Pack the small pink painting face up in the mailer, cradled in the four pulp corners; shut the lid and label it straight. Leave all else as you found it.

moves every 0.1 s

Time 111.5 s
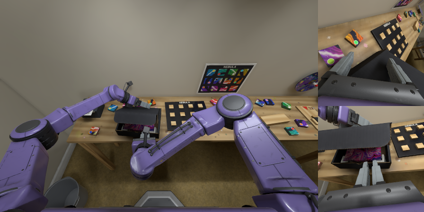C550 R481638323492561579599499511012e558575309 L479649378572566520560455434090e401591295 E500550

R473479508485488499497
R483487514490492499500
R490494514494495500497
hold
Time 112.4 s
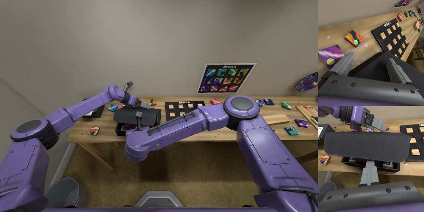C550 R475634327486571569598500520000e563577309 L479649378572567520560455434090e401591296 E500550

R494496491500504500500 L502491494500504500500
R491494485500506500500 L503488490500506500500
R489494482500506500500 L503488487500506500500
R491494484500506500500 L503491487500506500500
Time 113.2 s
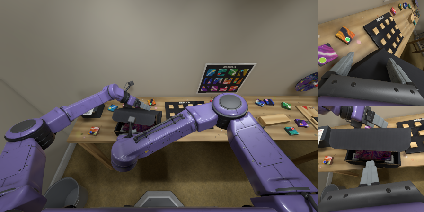C550 R471631320493571570599500510000e552574308 L480646373574566512553455428090e399589295 E500550

L500510501
L500509500
L500507500
L500505499
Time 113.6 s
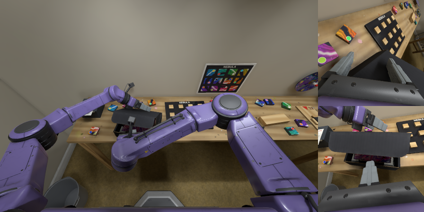C550 R471631320493571570599500510000e552574308 L480649373574567512553455428090e400591295 E500550

hold
hold
R497503496500502500500 L500497502
R494506492500504500500 L501491503
R491507489500505500500 L500483496500501500500
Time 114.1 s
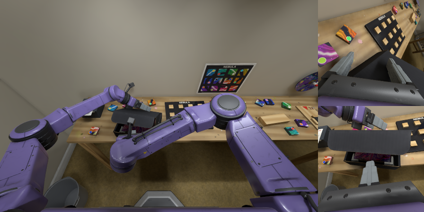C550 R470632319494571570600500508000e550575308 L480648373574567512553455428090e400591295 E500550

R492506491500505500500 L499477485498502500500
R495504494 L497473474497503501500
L497470468497504501500
R500500499 L497470467497504501500
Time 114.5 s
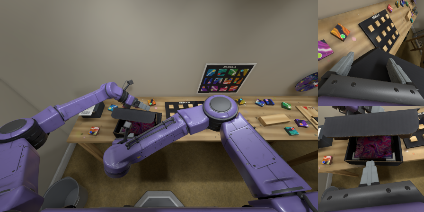C550 R468634317497571571600500504000e546575307 L480639366573567508551453428090e395586293 E500550

L498472468496503500500
L498481474497503500500
L498491480
L499502488503501499500
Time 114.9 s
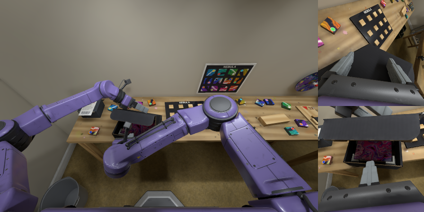C550 R468634317497571570600500504000e546575307 L479632356573568504549451428090e389582288 E500550

L500509494506501498500
L500512499509500498500
L500512501509500499500
L500508501
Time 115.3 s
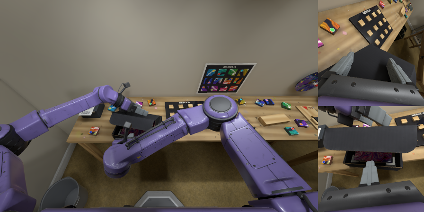C550 R468634317497571571600500504000e546575307 L479635355575566509548456424090e386584285 E500550

L500504501503500500500
hold
hold
hold
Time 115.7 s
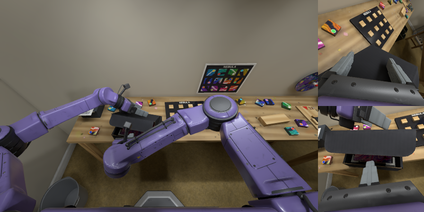C550 R468634317497571570600500504000e546575307 L478636355575565511548458423090e386584285 E500550

R498508499500503500540 L502494505500500500496
R496517497500506500540 L501488511
R493532495500511500540 L495484517500498503496
R491542494500514500540 L484485517500495507500
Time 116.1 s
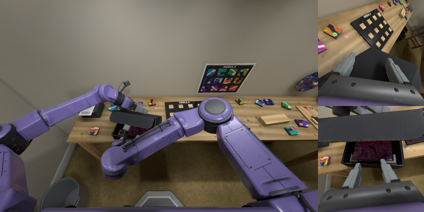C550 R466639316502571571600500498052e541578306 L478633358574566511548458423082e387583286 E500550

R490548494500515500500 L467488515499490513496
R491546496501514500500 L452492512498485518500
R495539501500509500500 L442495509497482522496
R499532507500505501500 L438496509497482523500
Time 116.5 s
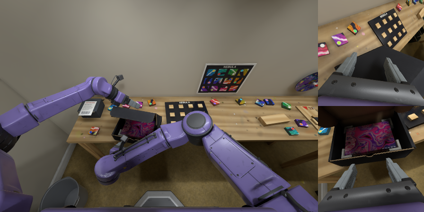C550 R464656315514570570598499480080e531588300 L464629363558579520567468433074e384575284 E500550

R503523513500501501500 L437496509497482524496
R505515516500499501500 L437496509497482524500
R507507518500495500500 L440495508498482522496e497485495
R508502519500493500500 L444495506498484520500e498488496
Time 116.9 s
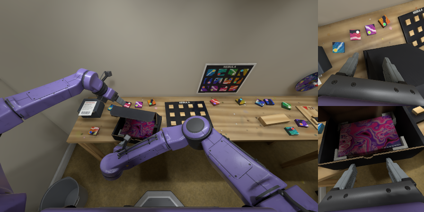C550 R464662319514571569598500480080e533593300 L444628366532591526584485448066e382567281 E500550

R509500521500491500500 L457496505498488516496
R509500521500491500500 L472497504499492511500
R510500522500491500500 L486499502499496506496
R510500521500491500500 L495501499500498503500
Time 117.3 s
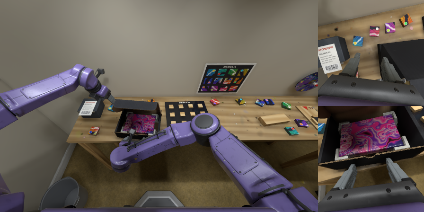C550 R468662327506571571600500491080e541593303 L430627368511595528592501461058e381565280 E500550

R509500519500492500500 L498504494502497501496
R507499514500493500496 L498509487506495499500
R508497504 L496517477512492498496
R510493493501498500500 L495523467517489497500
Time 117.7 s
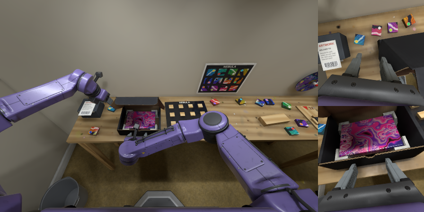C550 R470662332500571571600500499076e548592305 L429628365509594532594502466050e377566275 E500550

R517487488505499500496 L495528459520487497496
R526481489510500500500 L495528456522486496500
R538476496518500500496 L498527457525487495496
R546473504525500500500 L503523461527488495500
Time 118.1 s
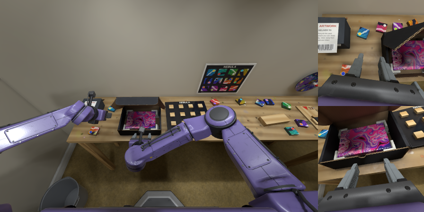C550 R479656329499563578600500501068e553586307 L426639349505580559599505484042e369573257 E500550

R549472508528499500496 L510515468530490495496
R547472510528499500500 L516507476531493496500
R537474514524500500496 L520501482533496496496
R525477518520500499500 L523497487533497497500
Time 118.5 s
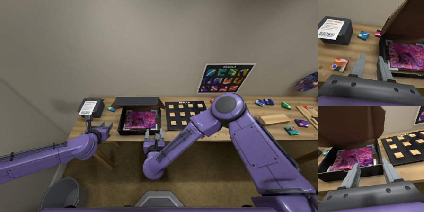C550 R495646332497534594600500503060e554573309 L431644339501553585600504496034e367578250 E500550

R513483520515501499496 L526495492530498497496
R505488517510501499500 L528494497526499497500e514522537
R501494511505501500496 L525495503518499498496e513520532
L520495505511500499500
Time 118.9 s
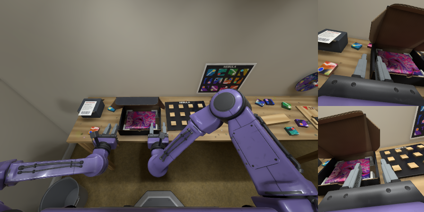C550 R498641338498520598600499502052e552569308 L440642337501524597600501499026e371585261 E500550

R500499501501500500496 L512496505
R500500499
R500500499500500500496
hold
